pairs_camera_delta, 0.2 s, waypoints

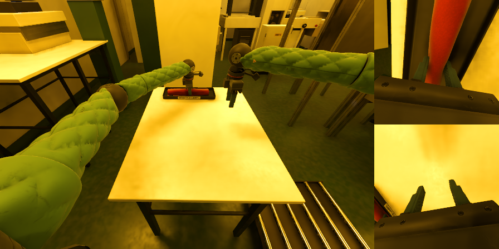R 209 -113 701, 0 76 64, 0 64 -76, 54. L 21 -244 1060, 8 54 84, 1 84 -54, 33. Base. Camera 533, 0 -76 -65

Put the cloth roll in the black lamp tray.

R: position x=+0 y=+0 z=+0 | L: position x=-1 y=-5 z=+13 rotation rx=+0.1 ry=-0.1 rz=+0.0 grip=-10 | base forward=+0 left=+0 turn_left=+0.0
